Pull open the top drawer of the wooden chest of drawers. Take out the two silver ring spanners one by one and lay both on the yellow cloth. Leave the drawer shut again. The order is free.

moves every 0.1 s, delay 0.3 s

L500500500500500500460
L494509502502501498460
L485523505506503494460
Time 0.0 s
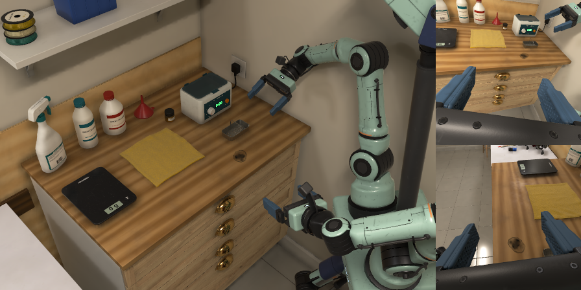C542 R532746578432547444432486571094e606685553 L539732462459537584590501543094e633685407

L474540509511505490471
L467551511514506487500
L463558513516507485500
L462560513516507484500
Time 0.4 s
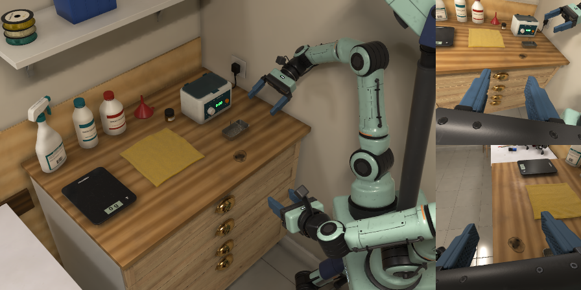C542 R532746578432547444432486572094e606685553 L535737463463534587591495541032e623684406

L461560513517507484500
L461560512517506484500
L461560512517506485500
L461560512517507485500
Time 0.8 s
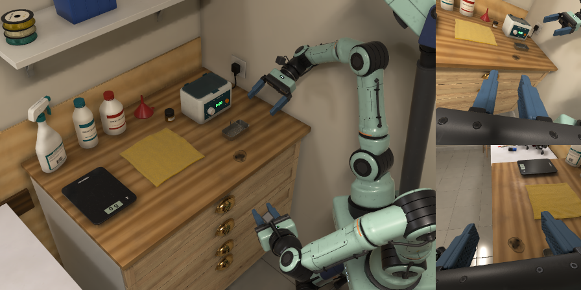C542 R532746578432547444432486572094e606685553 L525753467474525593592475532032e598686407

L463560514517507484500
L465560516517507483500
L470560520518507483500
L477559524518507483500
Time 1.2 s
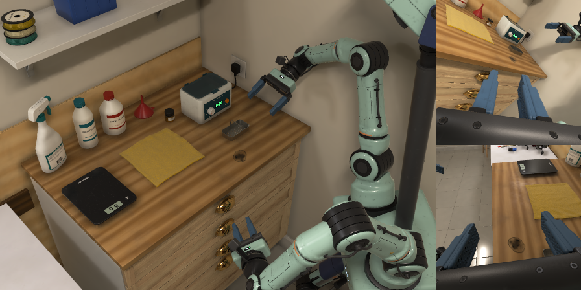C542 R532746578432547444432486572094e607685553 L511774471486509599587453516032e559707412

L485557529518507483500
L492554533518507483500
L500551538518508483500
L507549541518508483500
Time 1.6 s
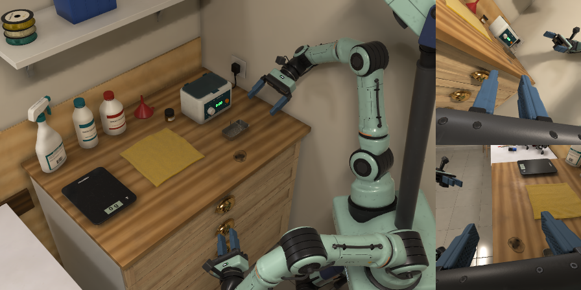C542 R532746578432547444432486572094e607685553 L502793478495491599577436498032e542734416

L512548545518508483500
L516547548518507483500
L516545552516506484500
L514542556514506486500e514575545
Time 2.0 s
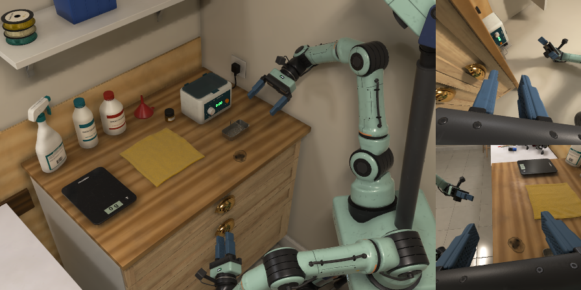C542 R532746578432547444432486572094e606685553 L503809490500471596563425478032e537760423

L509537559511505489500
L505532560508503492500
L502525555505501495500
L499518546502500497500
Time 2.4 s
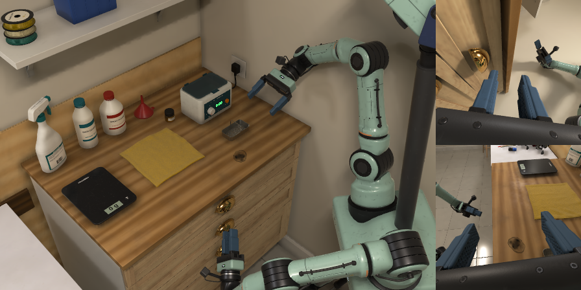C542 R532746578432547444432486572094e606685553 L507822505501457590549422462032e538779432

L498512532
L498506518
hold
hold
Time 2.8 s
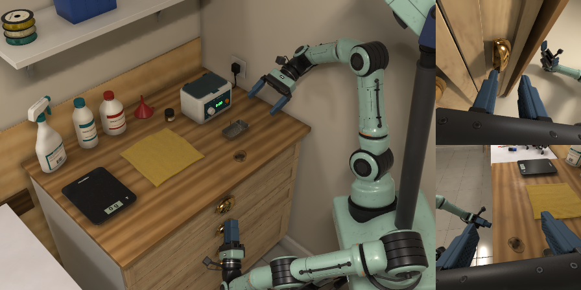C542 R532746578432547444432486571094e607685553 L508830522501451587543422456032e546798447

hold
hold
L501493509
L503486518
L504481525
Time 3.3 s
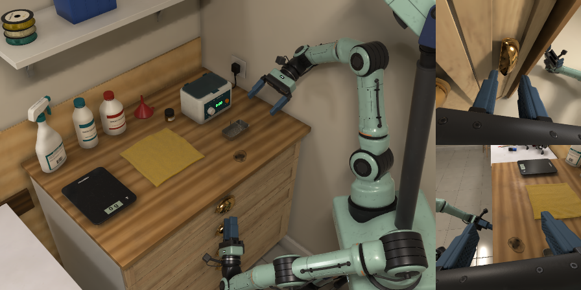C542 R532746578432547444432486572094e607685553 L508831525500452587543421456032e549801450

L504482525
L503488517
hold
hold
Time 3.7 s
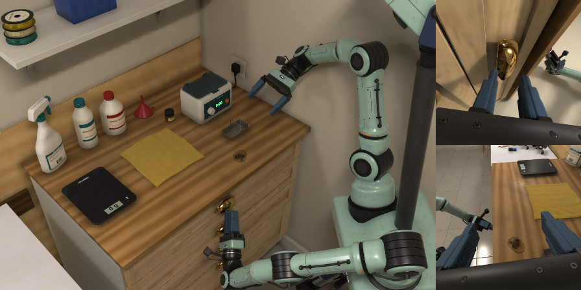C542 R532746578432547444432486571094e606685553 L508827531500452588543421456032e547798451

hold
hold
L500500500500500500468
hold
hold
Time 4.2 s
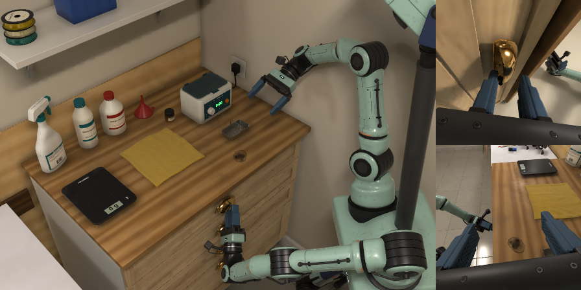C542 R532746578432547444432486571094e607685553 L509824534500452588543421456032e546795453

hold
hold
hold
R503508492500499499500 L504498495
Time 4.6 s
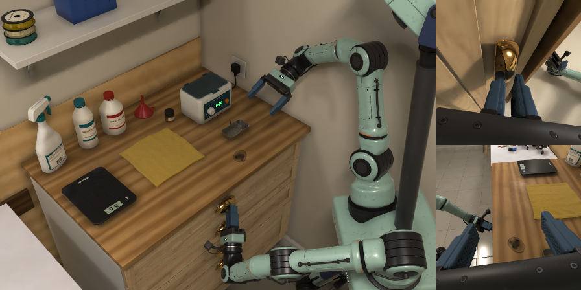C542 R532746578432547444432486571094e607685553 L509825534500452588543421456014e546795453

R506517483501498497500 L510498490
R510527473501497495500 L520498479
R512532466502497494500 L531498469e484476475
R515535462502496494500e505497494 L542498458e484473469
R515536461502496494500 L546498453e487475467
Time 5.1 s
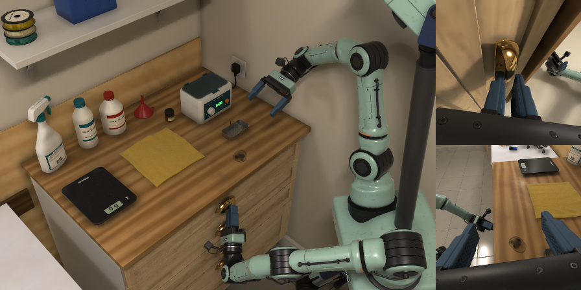C542 R533749576433548443431487571094e607684552 L509825533500452588543421457015e545793451

R514538462502496494500 L546498453e489478469
R513538463502496493500 L545498455e493484467
R513538462502496493500e500499499 L545498454e496489461
R514538462502496493500 L546498454e499493459
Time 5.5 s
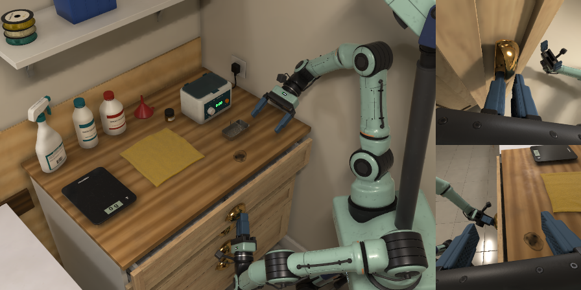C542 R537760564439553442427490568094e609683550 L521825521499452588543421457014e540785441

R514536463501496494500 L546498453e502496455
R512536465501497493500 L545498454e505498454
R511533468501497494500 L543498457e507501458
R511528471502497495500 L540498459e507501465
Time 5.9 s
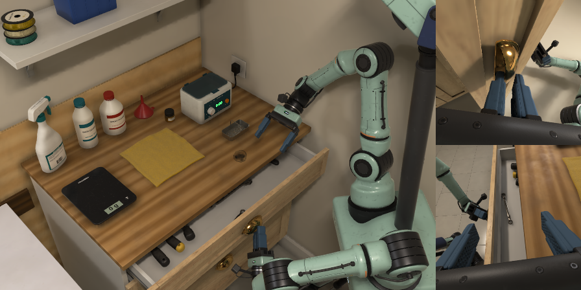C542 R540771553444558441424494565094e609683550 L534825509500452588543421457014e539783432

R510523476501497496500 L534498465
R507518481501498497500 L527498473
R504512488 L516498484
L508498492
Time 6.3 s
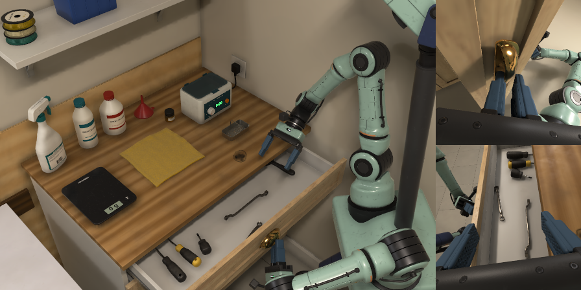C542 R544782543450562439422498562094e607684551 L548825495500452588543421457014e541783419

hold
hold
hold
R494514498500502499460
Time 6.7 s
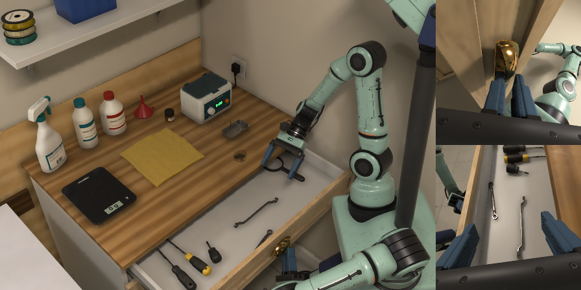C542 R546786538453564439421500561094e605684553 L555825488500452588543421457015e542783414

R488528495500505499460
R482545492500507499460
R479552490500509500481
R479554490500509500500
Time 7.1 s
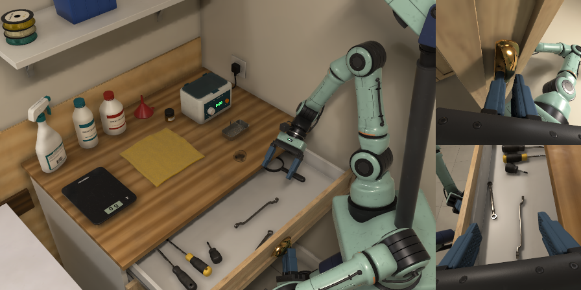C542 R545788538453564440421500561070e605684553 L555825488500452588543421457015e542783414

R480550491501509500500
R483542493501507500500
R487533495501506500500
R492521497
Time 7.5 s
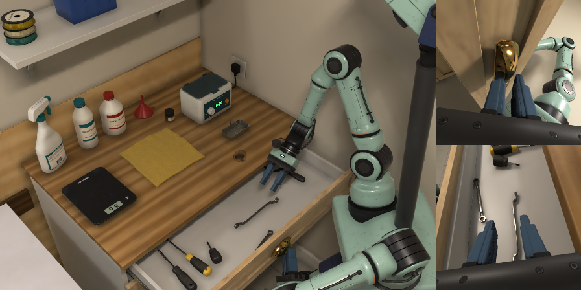C542 R537806534447564444428501569036e587696564 L555825488500452588543421457015e542783414

hold
R499503499
hold
hold
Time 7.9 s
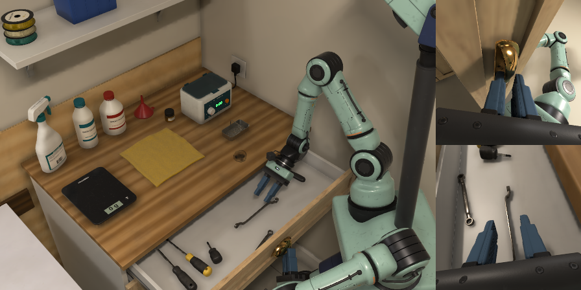C542 R534815533445564447431500573036e579703568 L555825488500452588543421457015e542783414

hold
R497511497
R493522493
R492531492
R493532493
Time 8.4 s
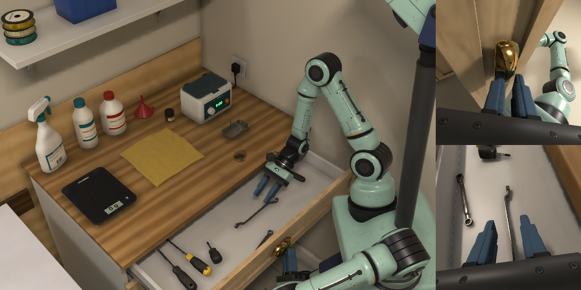C542 R534815533444565448431500573036e578703568 L555825488500452588543421457015e542783414

R496528496
R498523498
R499515499
R500508500
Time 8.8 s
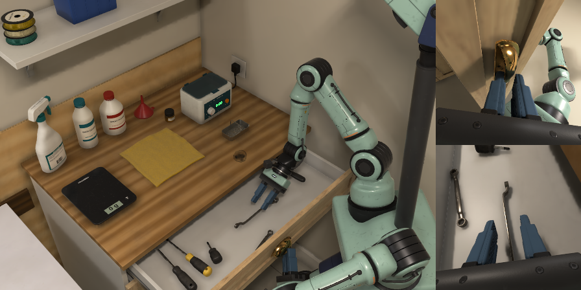C542 R531824531445564447431500573036e570713571 L555825488500452588543421457015e542783414

hold
hold
R501501500500500500464
R501500500
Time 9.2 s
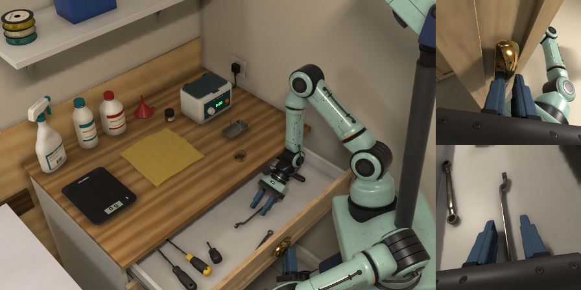C542 R531828530444564447431500573036e568716572 L555825488500452588543421456015e542783414

hold
hold
hold
hold
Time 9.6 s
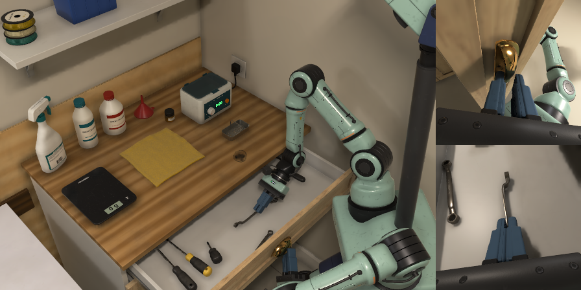C542 R531828530444564447431500573003e568716572 L555825488500452588543421456015e542783414

hold
R500482500
R500463500
R499442500
R499432500
R495428502500501500500
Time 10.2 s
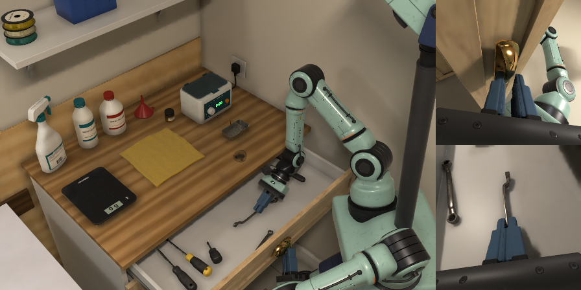C542 R531826530444564447431500573003e570712570 L555825488500452588543421456015e542783414

R489428505500502500500
R477435512500505500500
R464444519500508500500
R450459527500511500500
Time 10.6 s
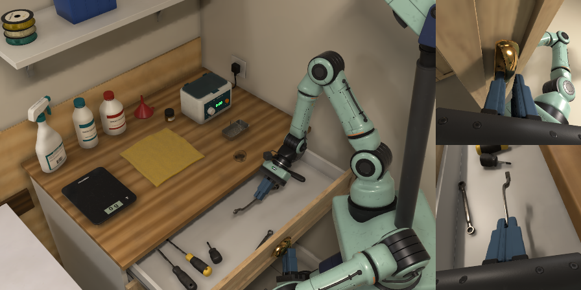C542 R531808531444564448432500573003e582698564 L555825488500452588543421456015e542783414

R440473532499513500500
R434486535499515500500
R432494537499515501500
R432498537500516501500
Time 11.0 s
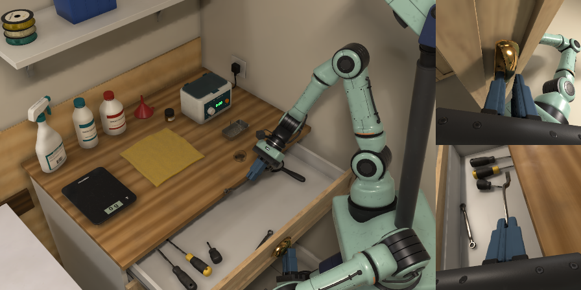C542 R519788537440565453438500578003e595688556 L555825488500452588543421456015e542783414

R432499538500516501500
R433500537500516500500
R433500538500515500500
R433500538500515500500
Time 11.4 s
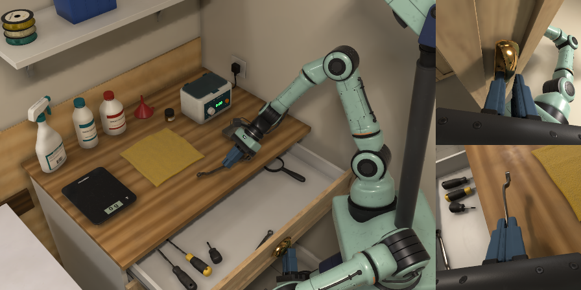C542 R497786549433564463451500587003e585694559 L555825488500452588543421456015e542783414

R432500538501515501500
R432500537500516501500
R433501538501516501500
R435503537500515500500
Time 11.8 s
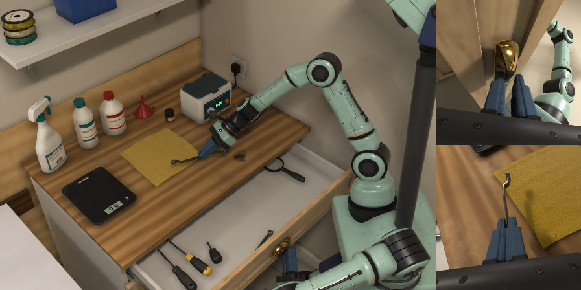C542 R476786560428565474466501594003e573702560 L555825488500452588543421456015e542783414

R438506535500514500500
R447514529500511500500
R459523522501509501500
R473529514
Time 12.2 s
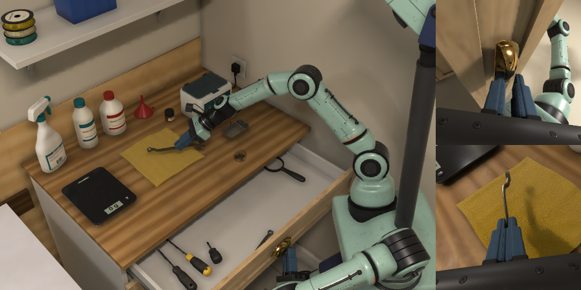C542 R457786571425565485480500598003e562710558 L555825488500452588543421456015e542783414

R483530509
R492522505
hold
hold
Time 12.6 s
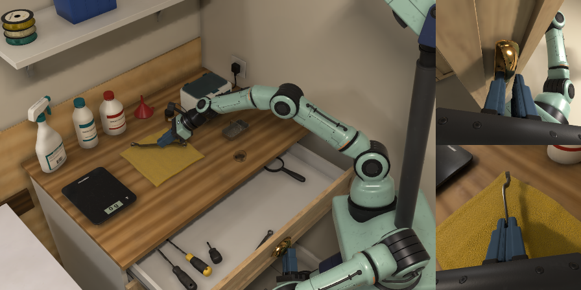C542 R442791579424565493491500600003e550725555 L555825488500452588543421457015e542783414

hold
R500501500
hold
R500501500500500500533
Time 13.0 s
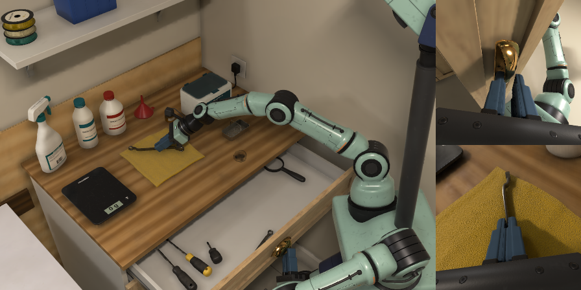C542 R440797580424564494492500600003e548731555 L555825488500452588543421456015e542783414

hold
hold
hold
hold
hold
